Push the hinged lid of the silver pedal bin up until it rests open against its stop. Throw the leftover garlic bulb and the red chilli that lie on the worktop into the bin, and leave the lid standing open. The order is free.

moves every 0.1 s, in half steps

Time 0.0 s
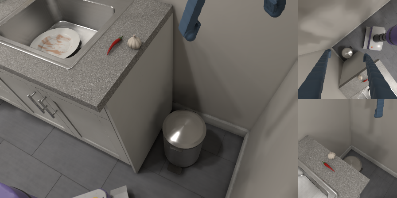C555 R540588362500600500405500469190e457454299

R500498500500500500482
R497514497502504499500
R491542495503508497460
R483568492506512493472
R479588492507516490460
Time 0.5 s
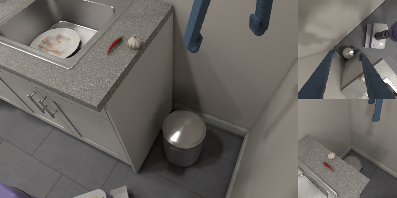C555 R538599361504600503403504476139e455453297

R477598488509518490500
R477602488509518492462
R477602488509518492500
R478602490509518492467
R476600491511518491500
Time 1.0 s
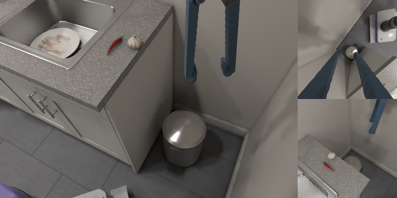C555 R532628358513599510401514494067e454452297

R475600489511516491472
R477600488512516493500
R478602490510518493478
R478602490510518493500
R476602491512516493488
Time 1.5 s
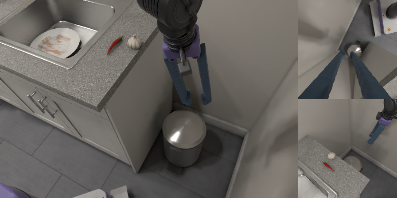C555 R526657355523596518403521512025e461459304

R477602488513516494500
R479602487513518494494
R476602491513518494500
R476602491515516494496
R479598492515514495500
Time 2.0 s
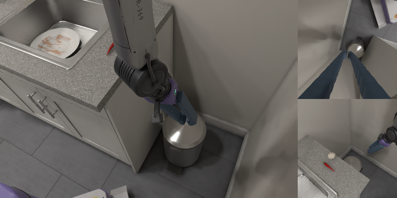C555 R519686352531592525407523530008e478479319

R481592491514514498500
R481588491514512498500
R482584493514512498500
R483582490514512498492
R483580490514510498500
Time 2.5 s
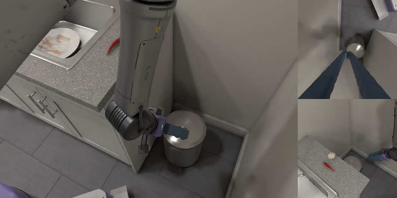C555 R514711350536587533412519544000e496510330

R483580492514508498500
R482578493514510498500
R482578493515510500500
R484578494515508500500
R483578492515508500500
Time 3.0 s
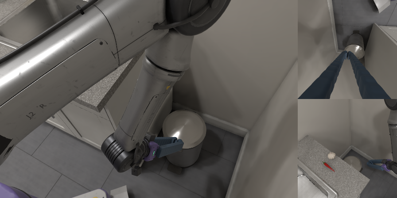C555 R510731348539583540416514552000e509547334

R479580492516508502500
R481582491518508501500
R483582490518508501500
R482582493516508502500
R484572494514508503500
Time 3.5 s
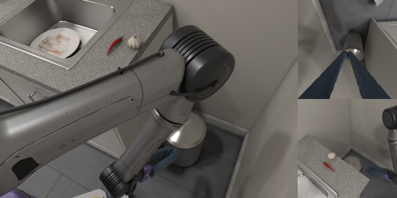C555 R505756346541576550421503561000e515585329

R486556493512506501500
R491530495507502501500
hold
R500498500
hold
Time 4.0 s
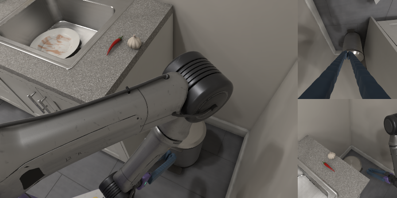C555 R503762345542574552422500562000e516598324

hold
hold
hold
R502496499
hold
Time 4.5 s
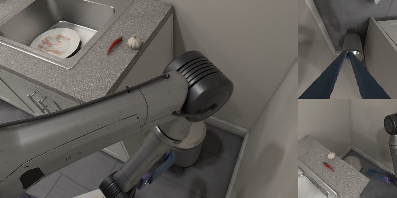C555 R504762345542574552422500562000e517598324

hold
hold
R502526505503498497500
R504556509507494495500
R505574511508492494500
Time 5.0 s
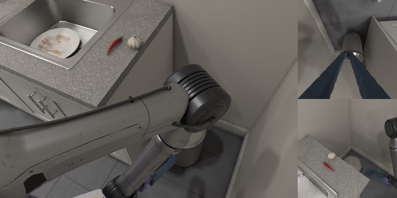C555 R504770347542572556420500560000e517605321

R506580513510492493500
R506584513510490493500
R506584513508490494500
R506580515508490494500
R509576520507490495500
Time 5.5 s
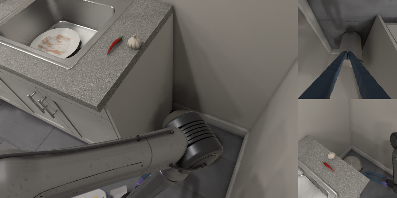C555 R506794351541564565415500553000e515632306

R513562529505492498500
R516546537504494498500
R518526542500494500500
R518506542498496501500
R514480531498498501500
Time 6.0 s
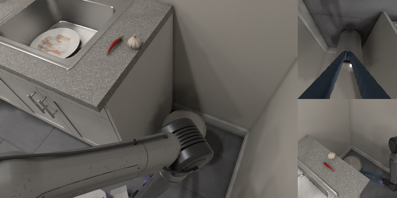C555 R510802360538561569412500548000e510639306

R507462516
R504450509
R503446507
R504442509
R505440511500500500500
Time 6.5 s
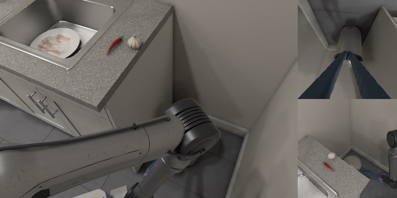C555 R512790364538562569412500548000e513627313

R509438520498500501500
R510436528496500502500
R515432539497502503500
R518428547495506504500
R523424553495508502500
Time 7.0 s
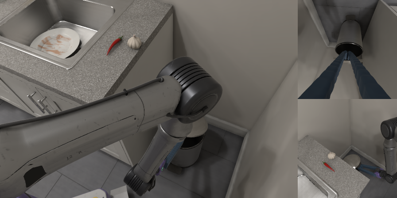C555 R515770373538566565414500551000e513605327

R523424558493510503500
R525424561493512505500
R524426566493512505500
R528432569493512505500
R529438570493510505500
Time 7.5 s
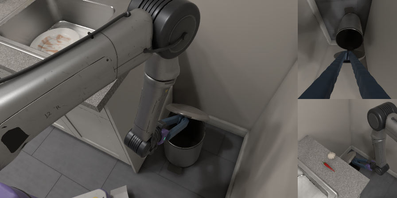C555 R522751391541571557419500559000e500574349

R530444574493510503500
R531452576493508503500
R529460577495506504500
R529468570497504503500
R525476563
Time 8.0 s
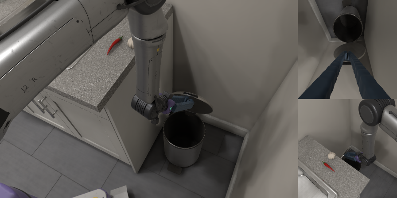C555 R529741411542575551423500564000e487554359

R525484557498500501500
R522490549
R519492544498498501500
R516494537
R515496529
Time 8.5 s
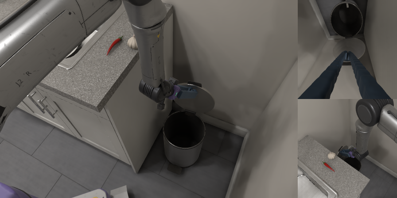C555 R534739423541577549422501563000e484550362

R507498516
hold
R499496498
hold
hold
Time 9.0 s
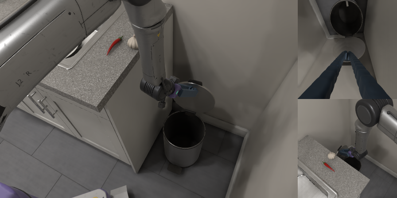C555 R535739425541577550422501563000e483551362

hold
R494480481
R486458463496498502500
R479434452493496503500
R475420448488494503500
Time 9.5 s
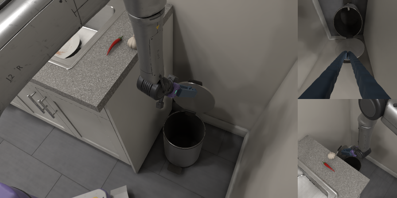C555 R531729417539578548421502561000e484541359

R474408457483488501500
R477402468480482500500
R482400484476478500500
R484398494474474500510
R485396500474472500508
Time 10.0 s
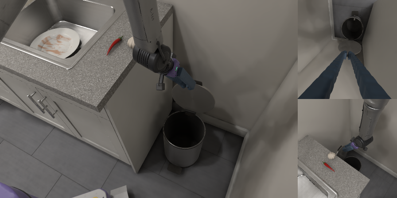C555 R526705411533585540412512546006e476510350

R487396499475472502511
R486396502476472504500
R484394503476470504526
R484394503476472506500
R484394503475472509518
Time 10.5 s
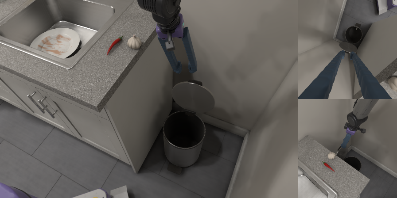C555 R522675411521594526403517515037e465485339

R481394506476472510500
R478394505478472510517
R470402507480470509500
R464412507482470508510
R454426509484468507500
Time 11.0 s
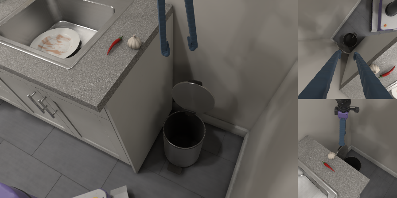C555 R514649413509599512402510485074e456475334

R446436511488466507507
R439446511490466507500
R438454512491466504504
R432460514493464503500
R427466512493464505500
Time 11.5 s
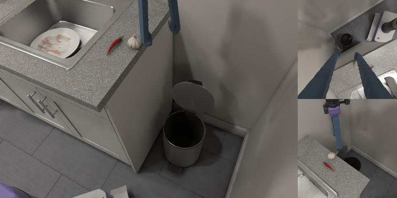C555 R496636416503600504412505452086e447470335

R427472512493464505500
R428476514495464504503
R425480513497466503500
R429482512497468503500
R443488510499474503500
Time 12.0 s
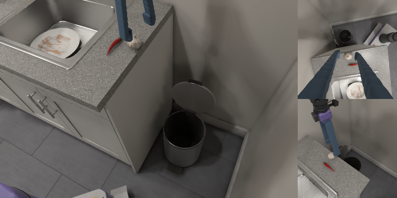C555 R477631419501600501430501428089e436467337

R459492507499482503500
R479494503499490503500
R494496501
hold
hold
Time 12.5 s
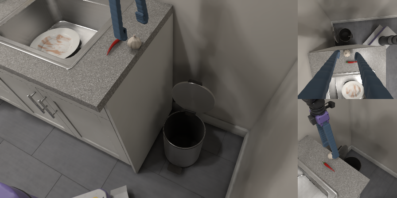C555 R472630420500600500437500422089e434466337

hold
hold
R501524502
R500552504
R498568505
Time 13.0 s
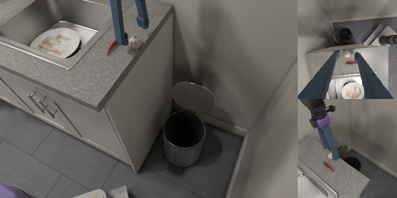C555 R472638421500600500437500422089e435469340

R499564503
R499554498
R500542500
R499522498
R499504498
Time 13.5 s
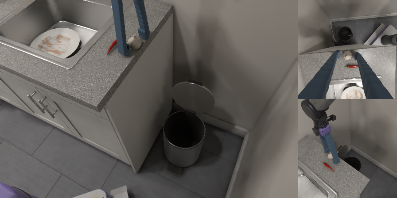C555 R471650421500600500437500422089e437475346

hold
R500496500500500500460
R500498500500500500460
R502498499500500500463
hold
